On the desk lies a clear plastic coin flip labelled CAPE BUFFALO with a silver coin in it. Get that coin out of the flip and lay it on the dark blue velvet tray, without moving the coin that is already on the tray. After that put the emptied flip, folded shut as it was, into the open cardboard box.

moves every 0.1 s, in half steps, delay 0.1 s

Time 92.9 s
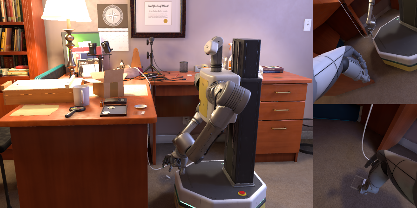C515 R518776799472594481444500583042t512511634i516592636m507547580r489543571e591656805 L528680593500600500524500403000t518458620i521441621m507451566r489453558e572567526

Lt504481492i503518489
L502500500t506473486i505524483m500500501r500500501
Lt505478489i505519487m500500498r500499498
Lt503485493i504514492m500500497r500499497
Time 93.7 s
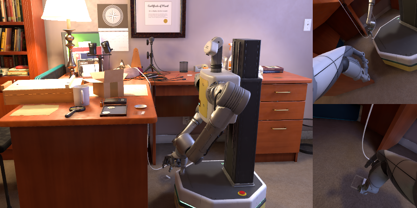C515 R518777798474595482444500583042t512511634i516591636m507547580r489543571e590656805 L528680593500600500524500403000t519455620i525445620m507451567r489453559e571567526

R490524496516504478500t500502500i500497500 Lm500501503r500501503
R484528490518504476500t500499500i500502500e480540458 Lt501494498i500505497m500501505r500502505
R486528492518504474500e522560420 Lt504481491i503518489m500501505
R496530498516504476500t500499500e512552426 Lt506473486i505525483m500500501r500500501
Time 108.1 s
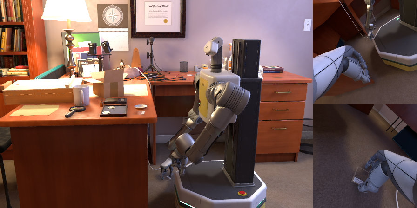C515 R518793795499600500413499451038t512513634i517588635m507547581r489543571e575665795 L528680593500600500524500403000t519456620i522444621m507452570r489454563e571567526

Rt500502500i499499500 Lt504481491i503517489m500500497r500499497
Rt501505500i500495500 Lt502488495i503511494r500499497
Rt501508500i500492500 Lt501494498i502505498m500500497r500499497
Rt501509500i500490500 Lt500499500i501499500m500499497r500499498
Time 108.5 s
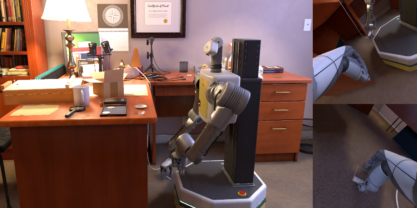C515 R518793795499600500413499451034t513516634i516586635m507547581r489543571e575665795 L528680593500600500524500403000t519455619i520445620m507452568r489454561e571567526

Rt500501500i500497500m500500499 Lt499505502i500494503m500499497r500499498
Rt500506499i501493499m500500496r500500497 Lm500500501r500500501
Rt500507499i501492499 Lm500501504r500502503
Rt500507499m500500496r500500497 Lt502492497i502509496m500501506r500502505
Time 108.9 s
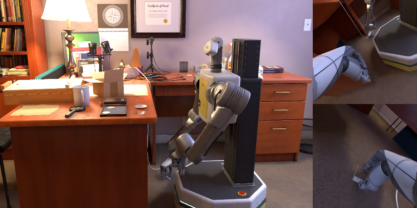C515 R518793795499600500413499451026t514521634i516580635m507547579r489543571e575665796 L528680593500600500524500403000t518459621i521440622m507451566r489453559e571567526

Rt500506499m500500497r500500497 Lt504479490i504520487
Rt500506499m500500497r500500497 Lt506473486i505524482m500500501r500500501
Rt500506499i501493499m500500497r500500497 Lt504481491i503517489m500500497r500499497
Rt500506499m500500497r500501497 Lt502488495i503511494r500499497
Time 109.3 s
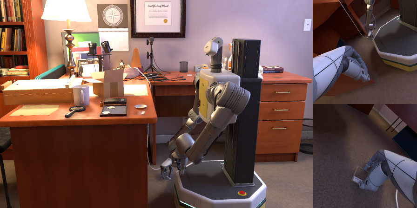C515 R518793795499600500413499451025t514522634i517579635m507547574r489543566e575665796 L528680593500600500524500403000t519455619i520445620m507452571r489455563e571567526

Lt501494497i502505497m500500497r500499497
Rt500506499m500500497r500501497 Lt500499500i501499500m500499497r500499497
Lt499505502i500494503m500499497
Rt500506499m500500497r500501498 Lm500499500r500500501
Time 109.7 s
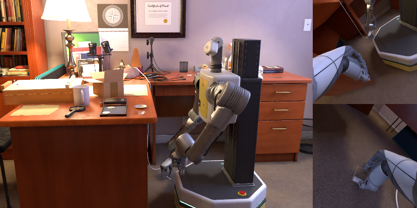C515 R518793795499600500413499451025t514522634i517579635m507548571r489545562e575665796 L528680593500600500524500403000t519456620i521443620m507452567r489453559e571567526

Lm500501504r500501504
Rt500506499m500501498r500501499 Lt502492496i502509495m500501506r500502505
Lt504480490i504520487m500501504
Lt506474486i505524482m500500501r501500500
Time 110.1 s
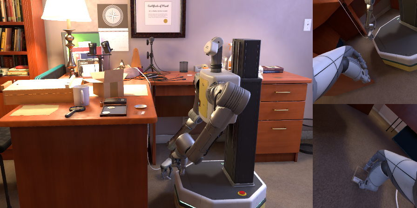C515 R518793795499600500413499451025t514522634i517579635m507548568r489546561e575665796 L528680593500600500524500403000t518458621i521441622m507452570r489454562e571567526

Lt504479490i503519487m500500497r500499497
Lt503486494i504513493
Lt502491497i503507496m500500497r500499497
Lt500497499i501501499m500499497r500499497
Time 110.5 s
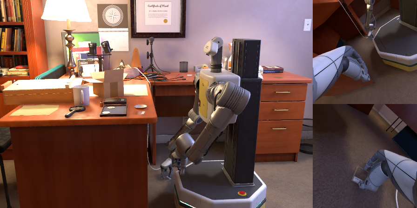C515 R518793795499600500413499451025t514522634i517579635m507548568r489546561e575665796 L528680593500600500524500403000t519455619i520445620m507452569r489454561e571567526

Rt500509498i501490498r500501500 Lt500503501i500496502m500499497
Rt500510498i501489498 Lt499505502i496494503m500499499r500499500
Rt500510498i501488498 Lm500500503r500501503
Rt500510498 Lt501494498i501506497m500501505r500502505
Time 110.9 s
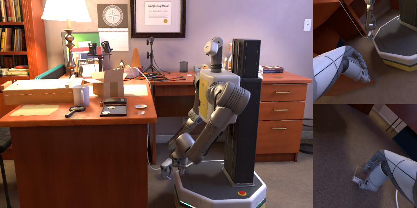C515 R518793795499600500413499451025t514522634i517579635m507548568r489547561e575665796 L528680593500600500524500403000t518459621i521441622m507451566r489453559e571567526

Rt500510498 Lt504481491i504518488m500501505
R502498500t500511498 Lt506474486i505525482m500500501r500500501
R502496500t500511498 Lt504481490i504517488m500500497r500499497
R500492500t500511498 Lt502487494i503511493r500499497
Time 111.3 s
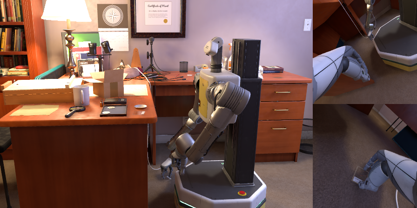C515 R518793795499600500413499451025t514522634i517578635m507548568r489547561e575665796 L528680593500600500524500403000t519455619i520445619m507452570r489454563e571567526

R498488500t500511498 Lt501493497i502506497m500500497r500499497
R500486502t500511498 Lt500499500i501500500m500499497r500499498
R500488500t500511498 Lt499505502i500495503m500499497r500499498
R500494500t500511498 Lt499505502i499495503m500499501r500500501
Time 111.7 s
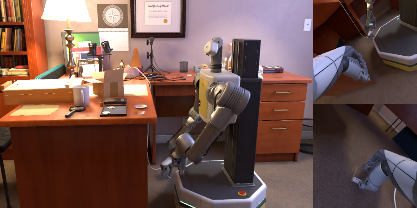C515 R518790795499600500413499451019t515525633i517574635m507548568r489547561e576663798 L528680593500600500524500403000t519456620i521444620m507451566r489453559e571567526

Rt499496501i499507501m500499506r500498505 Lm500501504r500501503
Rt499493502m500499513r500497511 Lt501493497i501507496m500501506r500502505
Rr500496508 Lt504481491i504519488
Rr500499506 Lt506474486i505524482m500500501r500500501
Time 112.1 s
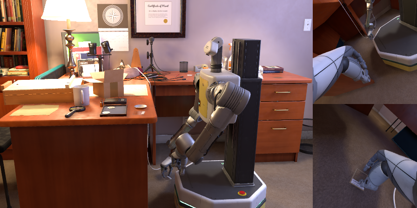C515 R518790795499600500413499451019t515526634i517576635m507547577r489544568e577663799 L528680593500600500524500403000t519457620i521444621m507452570r489454562e571567526

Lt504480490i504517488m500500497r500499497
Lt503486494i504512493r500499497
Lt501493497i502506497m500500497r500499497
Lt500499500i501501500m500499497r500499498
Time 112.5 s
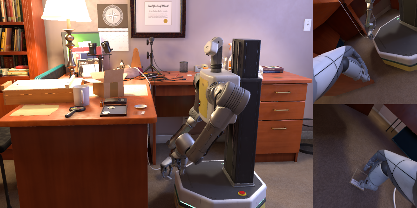C515 R518790795499600500413499451021t514524634i517577635m507547580r489543572e577663799 L528680593500600500524500403000t519455619i520445620m507452568r489454560e571567526

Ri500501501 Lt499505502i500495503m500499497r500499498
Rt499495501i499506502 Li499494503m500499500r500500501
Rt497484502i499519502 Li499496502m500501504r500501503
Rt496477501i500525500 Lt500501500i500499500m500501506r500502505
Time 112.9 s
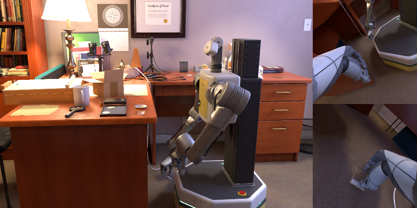C515 R518790795499600500413499451023t514523634i516579636m507547580r489543572e577663799 L528680593500600500524500403000t518459621i521441622m507451566r489453559e571567526

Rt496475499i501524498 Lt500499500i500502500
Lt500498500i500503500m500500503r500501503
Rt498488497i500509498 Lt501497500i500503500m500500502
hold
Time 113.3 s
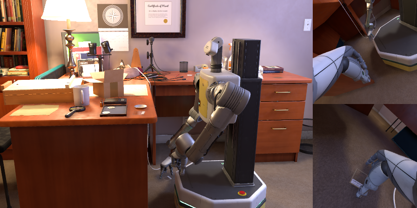C515 R518790795499600500413499451065t510496635i517607636m507547580r489543572e577663799 L528680593500600500524500403000t518459621i520441623m507452572r489455564e571567526

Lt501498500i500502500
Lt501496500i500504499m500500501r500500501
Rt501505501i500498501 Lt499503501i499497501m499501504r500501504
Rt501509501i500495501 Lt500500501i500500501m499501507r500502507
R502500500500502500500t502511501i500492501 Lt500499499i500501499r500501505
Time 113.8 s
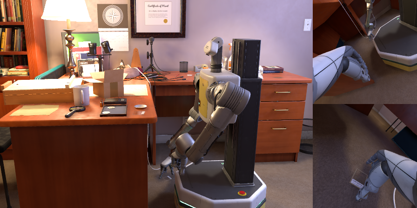C515 R518790795499600500413499451072t509491633i516612634m507547580r489543572e577663799 L528680593500600500524500403000t518457622i520443623m507453574r489455566e571567526

R502500502t502511500i500491500 Lt503486494i502513492m500500501r500500501
R500500502500502500500t502510499i500495499 Lt505477488i504521484m500500497r500500497
Rt502510495i500497498 Lt505475487i505523483r500500497
R500498500500502500500i500496499 Lt504482491i504517488m500500497r500500497
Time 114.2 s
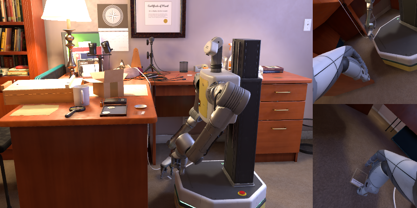C515 R518790795499600500412499452053t511504634i516600637m507547580r489543572e577663799 L528680593500600500524500403000t519455621i520444622m507453578r489456570e571567526

R502498500t501504495i500493496 Lt502489495i502512493m500500497r500500497
R502500500500502500500t501502497i500492495 Lt501495497i501506496m500500497r500500497
Lt500501500i500500499m500500497r500499497
R500500502500502500500t500502499i500499500 Lt499504501i499496501m500500497r500499497
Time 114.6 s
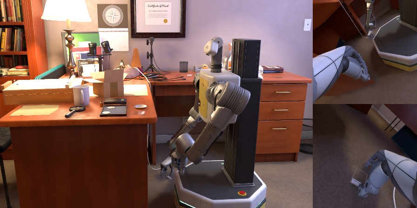C515 R518790795499600500412499453041t513513628i516592634m507547580r489543572e577663799 L528680593500600500524500403000t519454620i521444622m507453574r489456566e571567526

Rt500508499i500493500m500500498r500500498 Lt499504501m500500497r500499497
R502500502500502500500t500500499i500498498m500499500r500500499 Lt500501500i500499500m500499499r500499499
Rt500504500i500496499m500500499 Lt502489495i502511493m500499501r500500501
R502498500500502500500t500509499i501491498m500500497r500500498 Lt505478489i505521486m500499501r500500501
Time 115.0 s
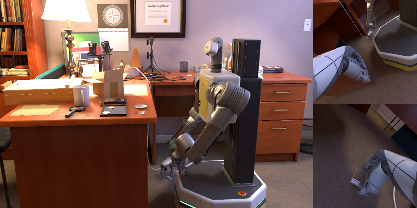C515 R518790796500600500411499454033t514518627i516586631m507547579r489543571e577663799 L528680593500600500524500403000t518458621i520441622m507453571r489455562e571567526

R500498500t500497501i500503499m500500499r500500499 Lt505477488i505521485m500499499r500499499
R500500502i500505498m500500502r500500501 Lt504483492i504515490m500500497r500499497
Ri499507499 Lt502490496i502509495m500500497
Lt501496498i502503498m500500497r500499497
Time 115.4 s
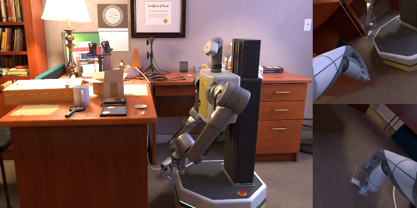C515 R519790796500600500411500455030t514519627i517583629m507547578r489543569e577663799 L528680593500600500524500403000t519454619i520445620m507452570r489454562e571567526

Lt499502500i500497501m500499497
Lt499505502i498494503
R500500500 Lm500500501r500500502
R502508500 Lt501496499i501505498m500501505r500501504
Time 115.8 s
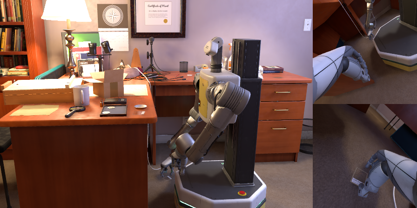C515 R519790796500600500411500455037t513514628i516587628m507547581r489543571e577663799 L528680593500600500524500403000t519456620i521442621m507451566r489453559e571567526

R502514500 Lt503483492i503517489
R502516500 Lt505474486i505525482m500500502
R502514500 Lt504481490i504518488m500499497r500499498
R502512498 Lt503487494i503512493
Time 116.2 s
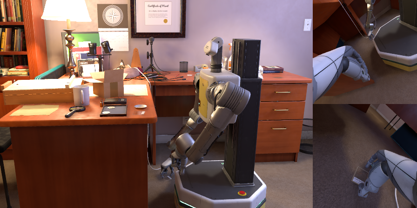C515 R519793796500600500411499455037t513514628i516587628m507547581r489543571e576665796 L528680593500600500524500403000t519455619i520445619m507452571r489454563e571567526

R500508498 Lt501493497i502506497m500499497r500499497
R500506500 Lt500499500i501500500m500499497r500499498
Lt499505502i500494503r500499498
Lt499505502m500500501r500500501
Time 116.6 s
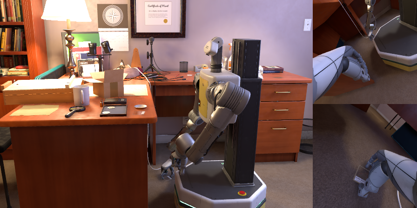C515 R519795796500600500411500455037t513514628i516587628m507547581r489543571e575667793 L528680593500600500524500403000t519455620i522444620m507451566r489453559e571567526

R500500500 Lt499503501i499497501m500502504r500502503
Lt502489495i502511494m500502506r500502504
Lt505478489i505522486m500501504
Lt505475487i504523484m500499500r500500501
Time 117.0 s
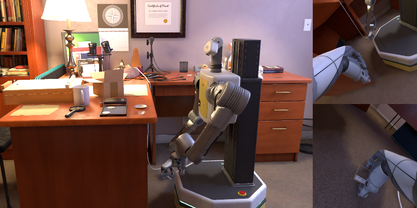C515 R519795796500600500411500455037t513514628i516587628m507547581r489543571e574668792 L528680593500600500524500403000t519457620i521442621m507452569r489454562e571567526

Lt504482491i503516489m500500497r500499497
Rt500500499 Lt502488495i503511494m500500497r500499497
Lt501494498i502505498m500499497
Lt500500501i501499501m500499497r500499498
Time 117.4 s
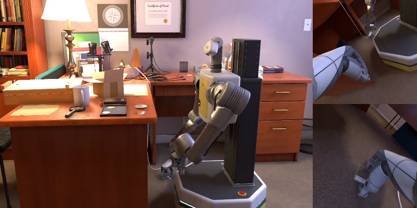C515 R519795796500600500411500455037t513514628i516587628m507547581r489543571e574668792 L528680593500600500524500403000t519455619i520445619m507452569r489454561e571567526

Lt499506502i500494503m500499497r500499498
Rt500502499i500498498 Lm500500501r500500501
Rt501505496i500495495 Lm500501504r500501503
R500500500t501505496 Lt502491496i502509495m500501506r500502505
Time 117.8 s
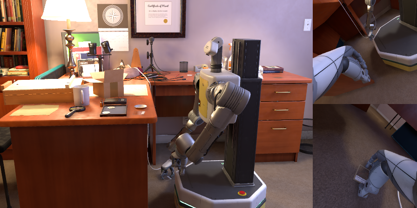C515 R519796796500600500411500455037t513514626i516587628m507547581r489543571e574668792 L528680593500600500524500403000t518459621i521440622m507451565r489453559e571567526

Ri501495498 Lt504478490i504520487m500501504
Rt499498503i500499500 Lt505474486i504524483m500500501r500500501
Rt499502504i500496500m500500498r500500499 Lt504480490i503517488m500500497r500499497
Rt500505502i501494499m500500496r500500497 Lt503486494i504512493r500499497
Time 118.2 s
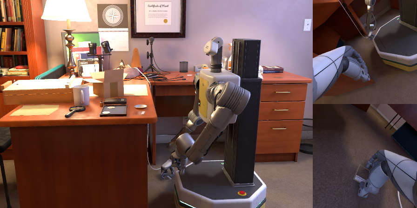C515 R519796796500600500411500455032t514517623i516583624m507547581r489543571e574668792 L528680593500600500524500403000t519455619i520445619m507452571r489455563e571567526

Rt500506500i501494498 Lt501492497i502507497m500500497r500499497
R500504500500502500500t500506499m500500497r500500497 Lt500498500i501501500m500499497r500499498
Rt500506499m500500497r500500497 Lt499504501i500495502m500499497r500499498
Rt500507499m500500497r500500497 Lt499506502i499494503m500499500r500499500
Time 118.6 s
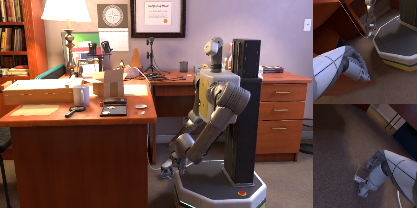C515 R519795796500600500410500456032t514516625i517582624m507547577r489544568e574667793 L528680593500600500524500403000t519455620i522444620m507452567r489453559e571567526

Rt500507499m500500497r500500497 Lm500501503r500501503
Rt500506500m500500497r500501497 Lt502492497i502508496m500501506r500502505
Lt504479490i504520487
Rt500506500i501493498m500500497r500501497 Lt505474487i504524483m500500501r500500501
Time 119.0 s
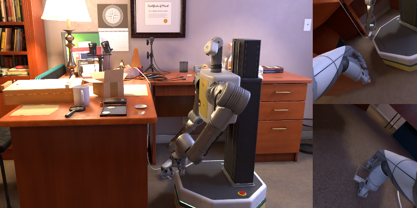C515 R519796796500600500410500456032t514517625i517583624m507547573r489544564e574667793 L528680593500600500524500403000t518459621i521441622m507452569r489454562e571567526

Lt504480490i503518488m500499497r500499497
Rt500506500m500500497r500501498 Lt503486494i504512493m500500497r500499497
Lt501492497i502507497m500500497r500499497
Rt500506500m500501498r499502499 Lt500498499i501501499m500499497r500499498
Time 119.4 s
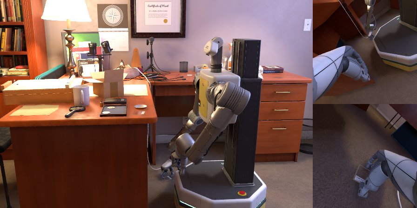C515 R519795796500600500410500456032t514517625i517582624m507548570r489545561e574667793 L528680593500600500524500403000t519455619i520445619m507451569r489454561e571567526

Lt499504501i500495502m500499497r500499498
Lt499506502i499494503m500499500r500500499
Li499495502m500501503r500501502
Lt502492497i502508496m500502506r500502505
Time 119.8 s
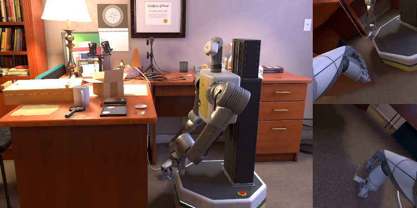C515 R519795796500600500410500456032t514516625i517582623m507548568r489547560e574667793 L528680593500600500524500403000t519457620i521442621m507451565r489453559e571567526

R502500500 Lt504479490i504520487
Lt506474486i505524483m500500501r500500501
R502500500 Lt504481490i503517488m500499497r500499497
Lt503486494i504512493m500500497r500499497
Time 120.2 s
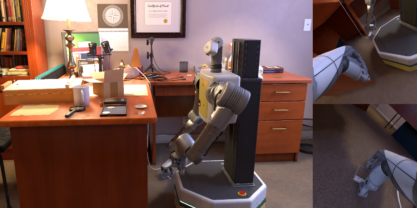C515 R519795796500600500410500456032t514517625i517582623m507548568r488547560e574667793 L528680593500600500524500403000t519455619i520445619m507453571r489454563e571567526

R502498498 Lt501492497i502506497m500500497r500499497
Lt500498500i501501500m500499497r500499498
R500496500t500507499 Lt499504502i500495503m500499497r500499498
R500496500 Lt499506502i499494503m500499500r499500500
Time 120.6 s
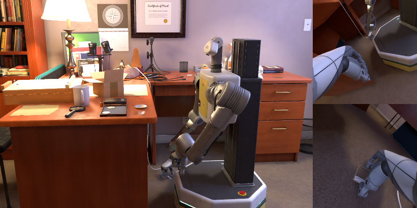C515 R519795796500600500410500456032t514517625i517582623m507548568r488547560e575667793 L528680593500600500524500403000t519455619i521444620m507452567r489453559e571567526

R500494500 Lm500501504r500501503
R502494500 Lt502492496i502508495m500501506r500502505
Lt504479490i504520487
R500498500 Lt505474487i504524483m500500501r500500501
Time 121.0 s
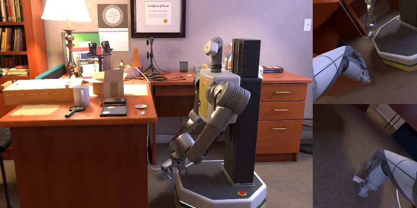C515 R519794796500600500410500456031t514517625i517581623m507548568r488547560e576666794 L528680593500600500524500403000t518459621i521441622m507452569r489454561e571567526

Lt504481491i503518489m500499497r500499497
Lt503487494i504512493m500500497r500499497
Lt501492497i502506497m500500497r500499497
Lt500498499i501501499m500499497r500499498
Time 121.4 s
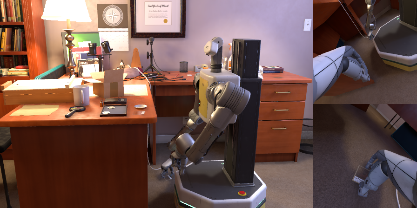C515 R519794796500600500410500456031t514518625i517581623m507548568r488547560e576666795 L528680593500600500524500403000t519455619i520445619m507451568r489454561e571567526

Lt499504501i500495502m500499497r500499498
Lt499506502i499494503m500499500r500499500
Lm500501503r500501503
Lt502492497i502508496m500502506r500502505
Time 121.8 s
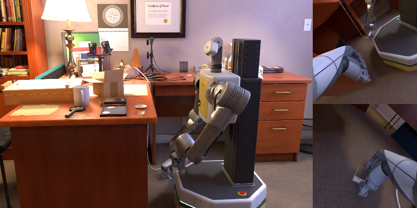C515 R519794796500600500410500456031t514517625i517581623m507548568r488547560e576666795 L528680593500600500524500403000t518459620i521441621m507451565r489453559e571567526

Lt504479490i504520487
Lt505474487i504524483m500500501r500500501
Lt504480490i503518488m500499497r500499497
Lt503486494i504512493m500500497r500499497
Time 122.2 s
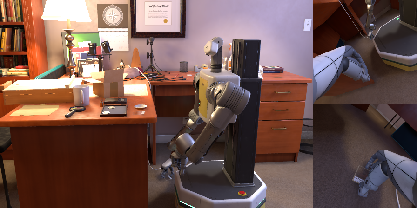C515 R519794796500600500410500456031t514517625i517581623m507548568r488547560e576666795 L528680593500600500524500403000t519455619i520445619m507453571r489454563e571567526

Lt501492497i502506497m500500497r500499497
Lt500498500i501501500m500499497r500499498
Lt499504502i500495503m500499497r500499498
Lt499506502i499494503m500499500r500500499
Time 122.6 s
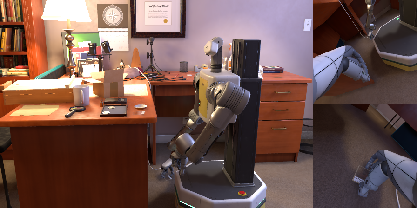C515 R519794796500600500410500456031t514517625i517581623m507548568r488547560e576666795 L528680593500600500524500403000t519456620i522444620m507452567r489453559e571567526

Lm500501504r500501503
Lt502492496i502508495m500501506r500502505
Lt504479490i504520487
Lt505474487i504524483m500500501r500500501
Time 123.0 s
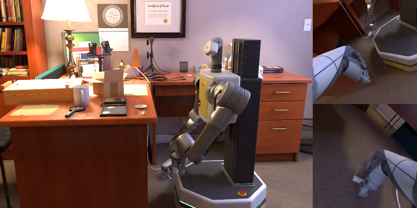C515 R519794796500600500410500456031t514517625i517581623m507548568r488547560e576666795 L528680593500600500524500403000t518461621i521439623m507452568r489453560e571567526

Lt504481491i503517489m500500497r500499497
Lt502487495i503511494r500499497
Lt501493497i502506497m500500497r500499497
Lt500499500i501500500m500499497r500499498
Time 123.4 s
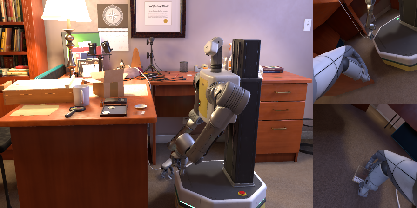C515 R519794796500600500410500456031t514517625i517581623m507548568r488547560e576666795 L528680593500600500524500403000t519455619i520445619m507452568r489454561e571567526

Lt499505502i500494503m500499497r500499498
Lt499506502i499494503m500499500r500500501
Lt499503501i499497501m499501504r500501503
Lt502489496i502511494m499501506r500502505
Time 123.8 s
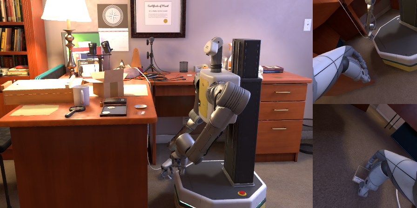C515 R519794796500600500410500456031t514517625i517581623m507548568r488547560e576666795 L528680593500600500524500403000t518459621i521440622m507451565r489453559e571567526

Lt505477489i505522486m500501504r500501503
Lt505475487i504523484m500500501r500501500
Lt504482491i503516489m500500497r500499497
R500496500 Lt502488494i503511493
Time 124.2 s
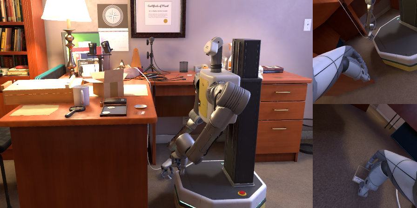C515 R519794796500600500410500456031t514517625i517581623m507548568r488547560e576666795 L528680593500600500524500403000t519455619i521445619m507452571r489454563e571567526

R500490500 Lt501493497i502505497m500500497r500499497
R500486500 Lt500499500i501500500m500499497r500499498
R502484496 Lt499505502i500494503m500499497r500499498
R504480494 Lt499506502i499494503m500499500r500500501
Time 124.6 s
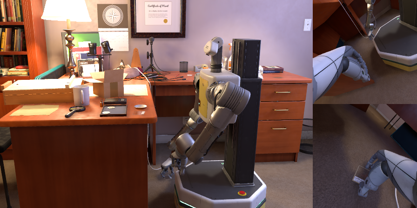C515 R519792796500600500410500456031t514518625i517581623m507548568r488547560e577664797 L528680593500600500524500403000t519456619i521444620m507452567r489453559e571567526

R506476490t500503498i500497500 Lm500501504r500501503
R508476486t500502497 Lt502490496i502510495m500501506r500502505
R508478482t500497498i500502502m500499513r501496511 Lt505478489i504521486m500501504
R508482482t500499500i499503502 Lt505474487i504524483m500500501r500500501
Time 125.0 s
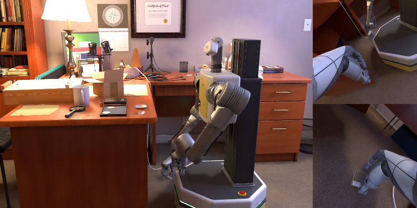C515 R520788794500600500410500456021t515524623i518574622m507548568r488547560e580659803 L528680593500600500524500403000t518459621i521441622m507452569r489454561e571567526

R506488488m500500507r500499506 Lt504482491i503517489m500500497r500499497
Rt500501500m500500503r500500503 Lt502488495i503511494r500499497
Lt501494498i502505498m500500497r500499497
Lt500500501i501499501m500499497r500499498
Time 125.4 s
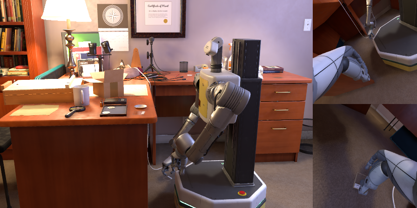C515 R521785791500600500410500456023t515523623i517577624m507547579r489544569e580656806 L528680593500600500524500403000t519455619i520445619m507452568r489454561e571567526

Lt499506502i500494503m500499497r500499498
Lm500499501r500500501
Lt499504501m500501504r500501503
Lt501494498i501506497m500501506r500502505
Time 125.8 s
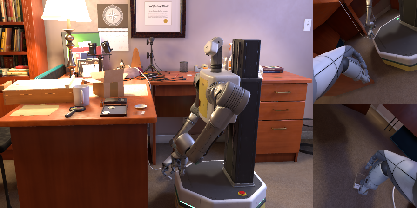C515 R521785791500600500410500456022t515524622i517577624m507547581r489543571e580656806 L528680594500600500524500403000t518460621i521440622m507451566r489453559e571567526

Lt504481492i504517490
Lt506473486i505524483m500500501r500501501
Lt504478489i505519487m500499498r500499498
Lt503485492i504514491m500500497r500499497
